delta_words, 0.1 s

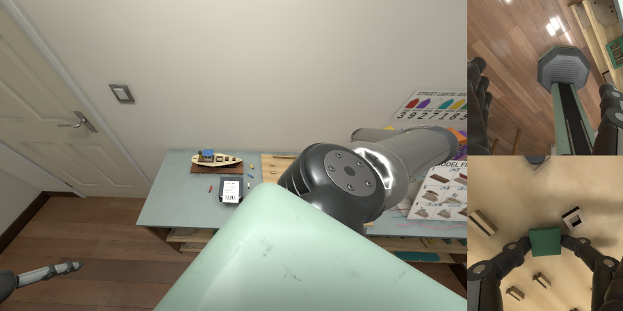R 539 738 464, -1 100 -3, -54 -3 -84, 31, tips 0 -24 145, 23 100 131, 0 24 146, -23 99 132. L -436 464 -13, 0 100 0, 63 0 78, 126, tips 0 76 145, 23 -74 147, 0 -74 147, -23 -74 147. Base. Head -51 49. Camera 767, 0 75 66, 100 0 0

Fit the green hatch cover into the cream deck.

R right 0 close 15t500514496i500494504m500480492r500494505 L right 0 B500500500 E501500
